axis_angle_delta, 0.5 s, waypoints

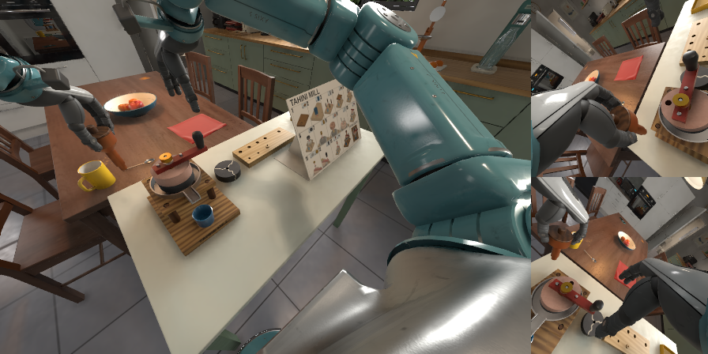R 604 -136 333, 2 1 -100, 99 10 2, 96, tips 15 -9 124, 21 103 125, 4 103 125. L 660 51 271, 0 0 -100, -92 39 1, 46, tips 16 -14 125, 21 -74 125, 5 -75 125. Base. Camera 163 -47 493, 57 -41 -71, -59 -81 0

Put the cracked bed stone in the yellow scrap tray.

right position: 4.5 -7.5 5.0; rotation: 0.00 -0.46 0.89 2.9; thumb: 0.0 -1.8 -0.9; index: 0.0 1.7 -0.9; middle: 0.0 1.8 -0.9
left position: -1.4 -9.3 0.9; rotation: -0.02 -0.04 1.00 7.1; gripper: 3.2; thumb: 0.2 -2.8 -0.6; index: -0.1 1.7 -0.4; middle: 0.0 1.1 -0.3
base: 0.0 0.0 0.0
